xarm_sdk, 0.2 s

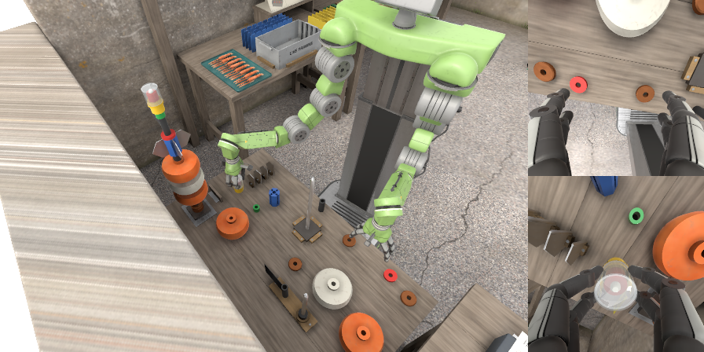R 495 -391 133, -1 0 -100, 91 41 -1, 32, tips 19 -24 146, 18 24 146, -18 23 146, -18 -24 146. L 390 243 158, 0 0 -100, 0 -100 0, 126, tips 18 74 147, 18 -74 147, -18 -74 147, -18 74 147. Base. Camera 1019 342 1235, -44 -46 -77, -67 74 -6
right.set_servo_cartesian([495.1, -391.2, 133.2, -179.6, 0.0, 114.0])
right.set_gripper_position(217)
right.move_thumb(19.3, -24.2, 145.8)
right.move_index(18.4, 24.1, 145.7)
right.move_middle(-18.4, 22.5, 145.6)
right.move_ring(-18.4, -23.7, 145.8)
left.set_servo_cartesian([389.9, 242.6, 158.3, -179.9, 0.1, 0.0])
left.set_gripper_position(850)
left.move_thumb(18.4, 74.0, 146.6)
left.move_index(18.4, -74.1, 146.5)
left.move_middle(-18.4, -74.1, 146.5)
left.move_ring(-18.4, 74.1, 146.5)
base.move(0.0, 0.0, 0.0)

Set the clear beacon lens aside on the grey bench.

right.set_servo_cartesian([494.7, -391.0, 134.1, -179.6, 0.1, 114.0])
right.set_gripper_position(117)
right.move_thumb(18.7, -4.4, 138.2)
right.move_index(19.4, -6.8, 132.7)
right.move_middle(-17.4, -6.4, 132.6)
right.move_ring(-17.4, 6.4, 132.8)
left.set_servo_cartesian([389.6, 242.7, 158.4, -180.0, 0.0, 0.0])
base.move(-4.1, 1.6, -0.3)
